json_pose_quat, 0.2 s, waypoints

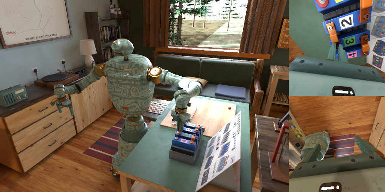R 376 -430 49, -9 -1 -100, 0 -100 1, 110. L 451 504 148, 0 0 -100, 56 83 0, 9. Base. Camera 1414 668 802, -85 -34 -41, -36 93 -2
{"right": {"position": [0.376, -0.430, 0.049], "rotation": [0.003, 0.999, 0.001, -0.046], "gripper": 0.110}, "left": {"position": [0.451, 0.504, 0.148], "rotation": [0.002, -0.294, -0.956, 0.000], "gripper": 0.009}, "base": [0.000, 0.000, 0.000]}

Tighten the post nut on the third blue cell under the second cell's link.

{"right": {"position": [0.376, -0.430, 0.048], "rotation": [0.002, 0.999, 0.000, -0.050]}, "left": {"position": [0.451, 0.502, 0.148], "rotation": [0.005, -0.670, -0.742, 0.002], "gripper": 0.000}}
